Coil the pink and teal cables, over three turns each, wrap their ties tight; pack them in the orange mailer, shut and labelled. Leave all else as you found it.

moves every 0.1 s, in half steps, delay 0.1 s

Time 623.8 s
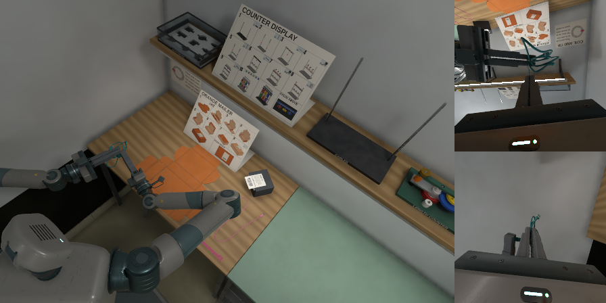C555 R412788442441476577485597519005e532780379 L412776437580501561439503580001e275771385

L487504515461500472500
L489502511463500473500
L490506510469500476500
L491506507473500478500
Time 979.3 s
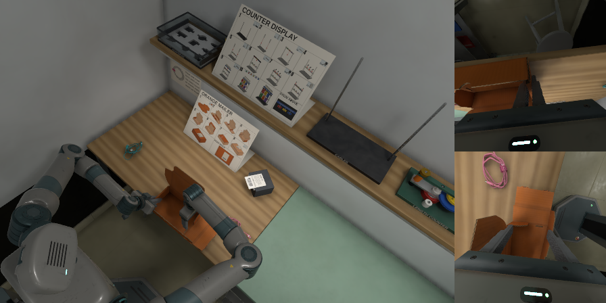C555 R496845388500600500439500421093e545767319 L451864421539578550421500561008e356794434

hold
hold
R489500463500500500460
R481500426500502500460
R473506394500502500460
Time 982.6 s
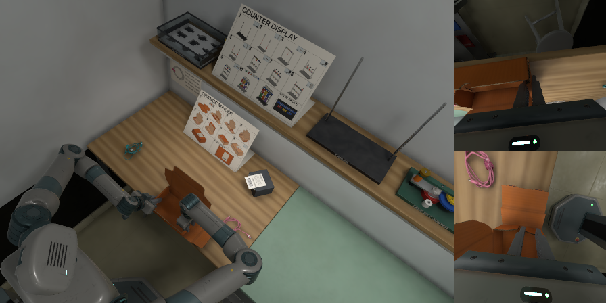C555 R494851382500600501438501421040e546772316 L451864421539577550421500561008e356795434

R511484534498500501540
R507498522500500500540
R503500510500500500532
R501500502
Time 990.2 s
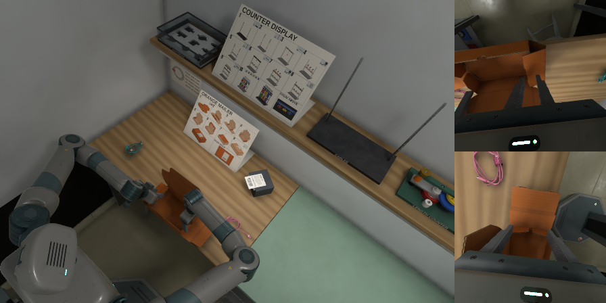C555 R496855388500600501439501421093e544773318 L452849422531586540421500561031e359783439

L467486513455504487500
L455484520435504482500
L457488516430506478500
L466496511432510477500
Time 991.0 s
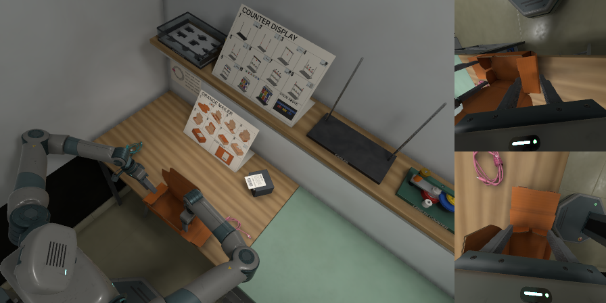C555 R496855388500600501439501421093e544773318 L442848426546587481431548553050e328774435

L519538482
L530528474
L530516474500502500497
L524504479504502505497
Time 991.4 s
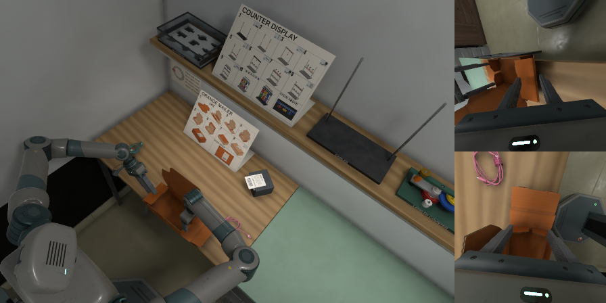C555 R496855388500600501439501421093e544773318 L444855425552576461439564546050e329781433

L519494482506500508500
L521492481510500513500
L521492481512500516495
L521494481514500517500
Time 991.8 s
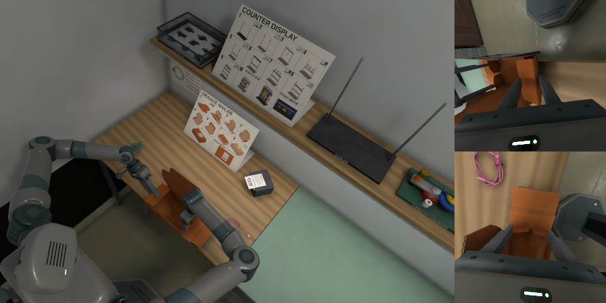C555 R496855388500600501439501421093e544773318 L447855422548580463436561548047e333782434

L521496484512500516500
L516498488509500511500
L509498493
hold
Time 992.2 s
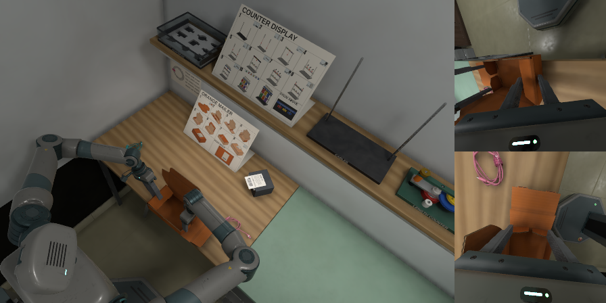C555 R496855388500600501439501421093e544773318 L450855419541586469431551552042e340781436

hold
L494504505500500500483
L488510507
L491514505
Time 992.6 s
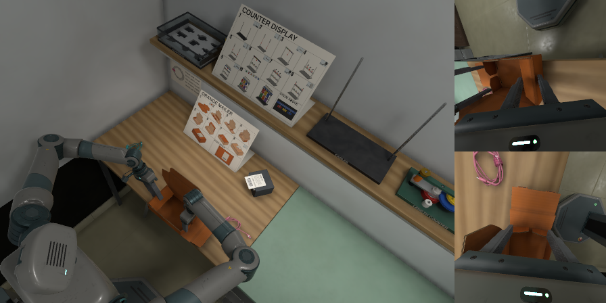C555 R496855388500600501438501421093e544773318 L450855420539587470431550552028e340781436

L494518502500500500497
L500516497505500506500
L504516495510500513497
L505514494517500522500
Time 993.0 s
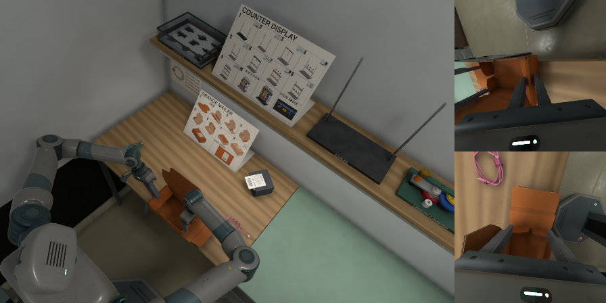C555 R496855388500600501438501421093e544773318 L449858421539587470431549553022e339782436

L504514495521498527516
L505512494527498528500e569492517
L505512494530498525500
L506506495533498523500
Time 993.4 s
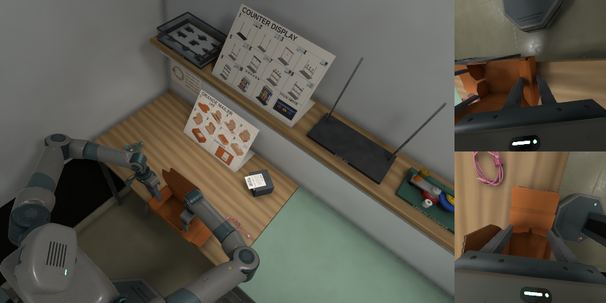C555 R496855388500600501438501421093e544773318 L450860420527594481425533557036e348781438

L506506495534496521500
L506506495536496520500
L505506496535496519504
L505508496533498507500
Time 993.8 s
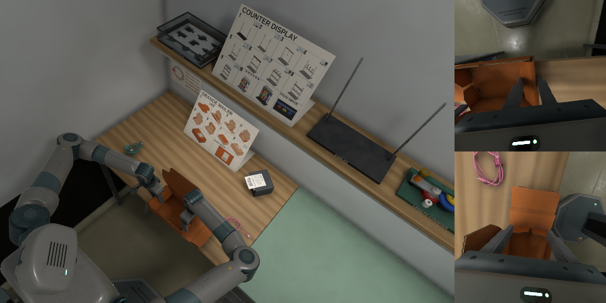C555 R496855388500600501438501421093e544773318 L451862419515599501421511560036e360781440

L505512496531500494500
L502514496529500485500
L499514496528500481497
L500508497525500480500
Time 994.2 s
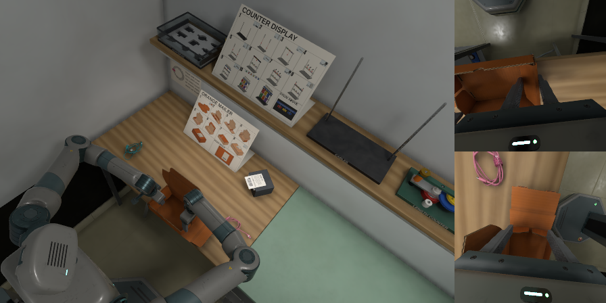C555 R496855388500600501438501421093e544773318 L451864419515597520420500560040e365784439

L500506497525500480500
L500502497524500482500e487522490
L499502498524500482488
L494498502527500479500
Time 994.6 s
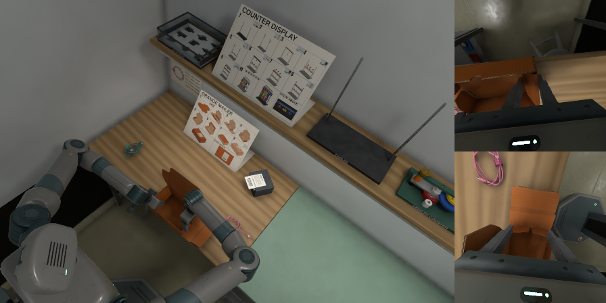C555 R496855388500600501439501421093e544773318 L451865419526591534420500560037e361789437

L494496502530500477490
L491494505522500483500
L491494505513500490497
L492494506
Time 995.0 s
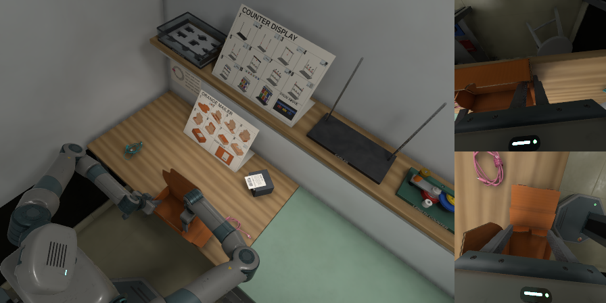C555 R496855388500600501439500421093e544773318 L450865420536580548420500560017e357794434

hold
hold
hold
L494498502501500502497
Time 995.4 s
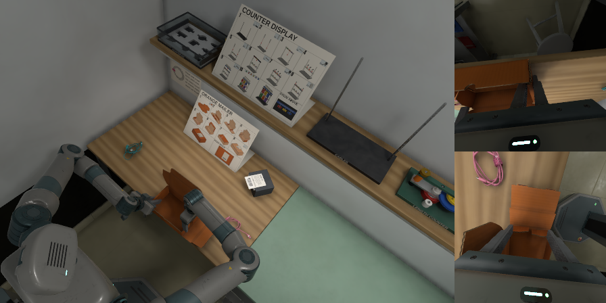C555 R496855388499600501438500421093e544773318 L450864420538579549420501561015e355794434

hold
L496498501501500502497
hold
L498500501500498503497
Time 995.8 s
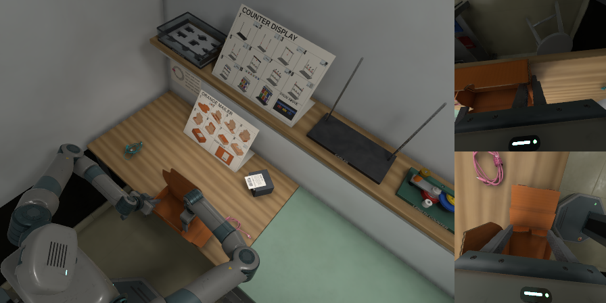C555 R496855388499600501439501421093e544773318 L449864420538578549420501561011e355794434

hold
hold
hold
hold
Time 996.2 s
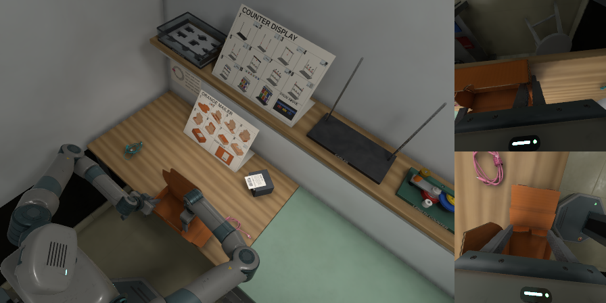C555 R496855388499600501438501421093e544773319 L449864421537579550420500560009e355795434

L499504498
L499510498
L499514498
L499518498
L499524498
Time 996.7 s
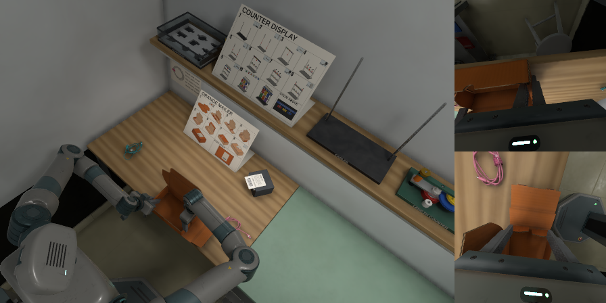C555 R496855388499600501438501421093e544773319 L449865421537578549420500560009e355795434

L499528498
L499530498
L499530498
L499530498
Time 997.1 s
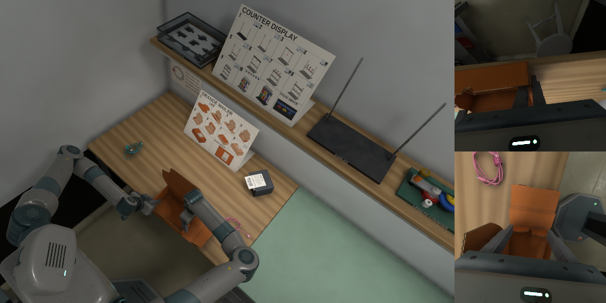C555 R496855388499600501438500421093e544773319 L449866421538579549420500561010e355795433

L499528498
L499530498
L499534498
hold
